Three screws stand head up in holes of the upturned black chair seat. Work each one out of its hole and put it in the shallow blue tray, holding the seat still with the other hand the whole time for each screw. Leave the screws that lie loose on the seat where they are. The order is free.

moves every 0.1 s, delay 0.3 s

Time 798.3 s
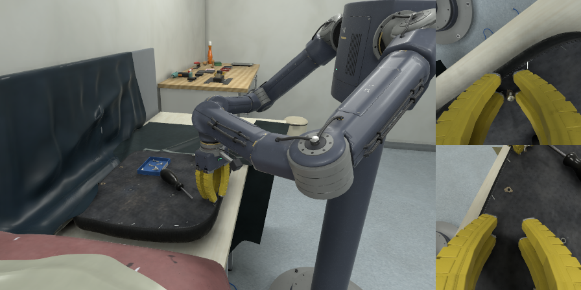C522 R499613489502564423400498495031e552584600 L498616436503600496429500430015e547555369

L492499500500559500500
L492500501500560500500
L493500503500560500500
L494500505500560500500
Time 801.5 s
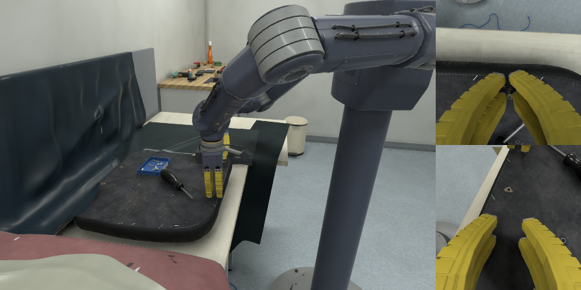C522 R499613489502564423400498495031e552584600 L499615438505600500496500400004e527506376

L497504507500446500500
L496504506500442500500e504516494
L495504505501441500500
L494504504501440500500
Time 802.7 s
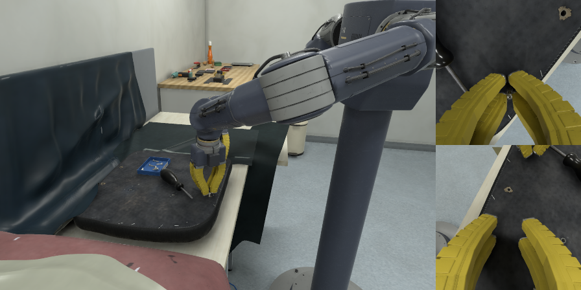C522 R499613489502564423400498495031e552584600 L492615442497600504586500552002e532522370

L500506492500440501500e508517496
L502506492500440500500
L504505492500441500500
L505505493499440500500
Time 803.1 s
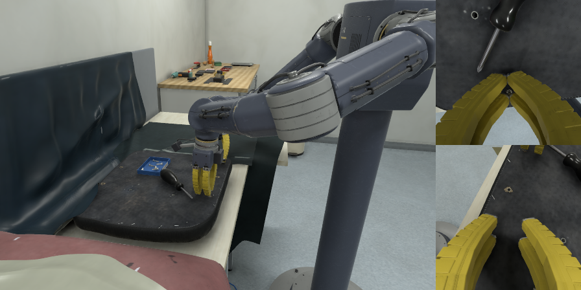C522 R499613489502564423400498495031e552584600 L491615439495600500504500600000e536530368

L506505494499440500500
L507505495500440500500
L507505496500440500500
L508505497499440499500
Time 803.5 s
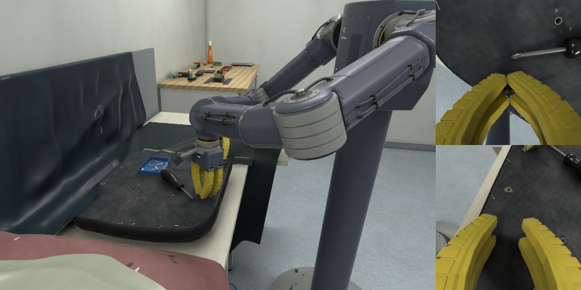C522 R499613489502564423400498495031e552584600 L492615436496600497433500574000e539536367

L508504499499440499500
L508505500499441500500
L508505502499444500500
L507505503500449499510
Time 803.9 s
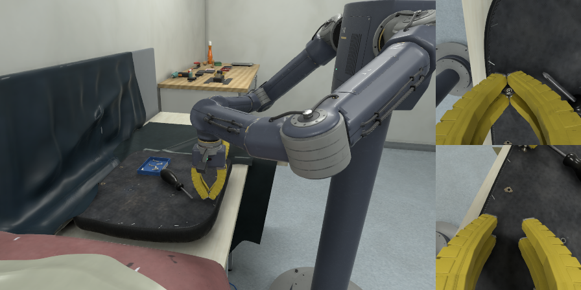C522 R499613489502564423400498495031e552584600 L495615435500600495400500496000e542544367

L505505502500465499508
L503505501499481499500
hold
hold
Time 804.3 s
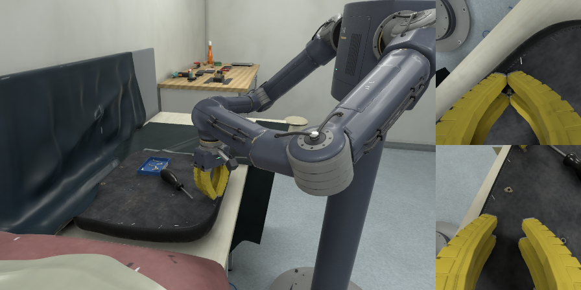C522 R499613489502564423400498495031e552584600 L497615436503600497431500428000e546553368

L500500500
hold
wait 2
L498500498500521500500
L495500496500543500500
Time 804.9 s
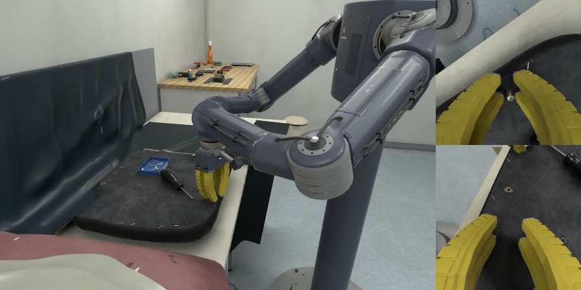C522 R499613489502564423400498495031e552584600 L498616436504600496439500421015e547555369

L493500496500555500500
L492500497500558499500
L492499499500559499500
L492499501501560500500e491476498
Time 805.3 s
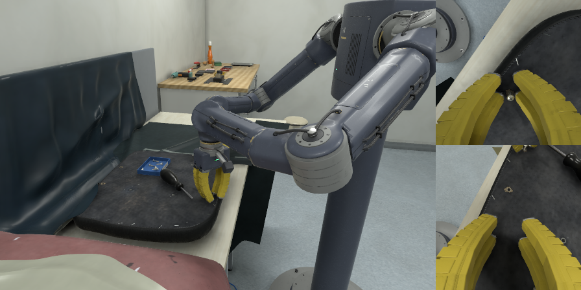C522 R499613489502564423400498495031e552584600 L496616435501600495407499462015e544549368

L493500503501560500500
L494500504500559500500
L495500505500559500500
L495500506500560500500
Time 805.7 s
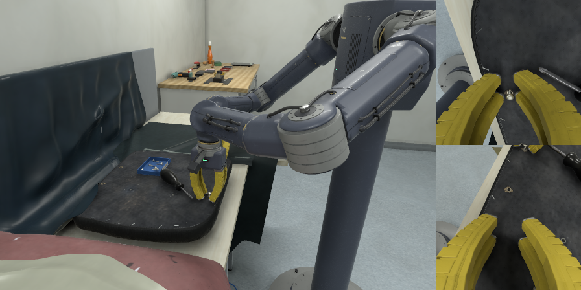C522 R499613489502564423400498495031e552584600 L493616435498600495408500539015e541542367

L497500507500560500500
L498500508500559500500
L500500508501559499500
L502500507500559499500
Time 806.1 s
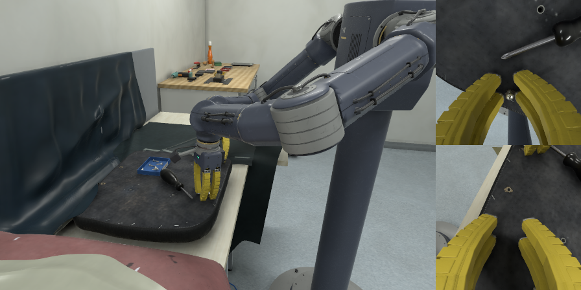C522 R499613489502564423400498495031e552584600 L491616438494600499483501599015e537532368

L504500506500559500500
L505500505501560500500
L506500504501560499500
L507500503500560500500
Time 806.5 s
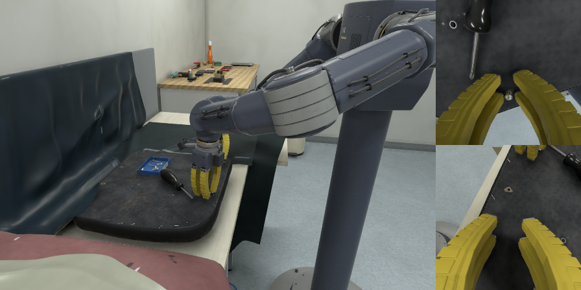C522 R499613489502564423400498495031e552584600 L492616441495600502557501582015e534527369

L507500501500560500500e492480507
L507500499500559500500
L506499498500559499500
L506500496500560499500
